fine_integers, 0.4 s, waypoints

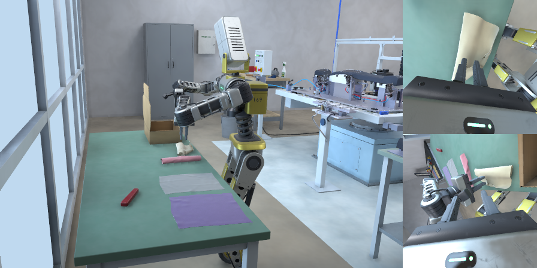R 336 -134 211, 1 82 -58, -1 -58 -82, 50. L 316 -22 72, 3 1 -100, -100 -5 -3, 16. Base. Camera 424 1893 580, -10 -96 -25, -99 10 2
33613,-13393,21116,-21838,130,-40,5013,31614,-2206,7242,-22649,21439,-243,1587,0,0,0

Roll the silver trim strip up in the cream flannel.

33611,-13396,21093,-21837,129,-39,5013,34561,-2492,6736,-22800,21587,75,1587,-2,3,1
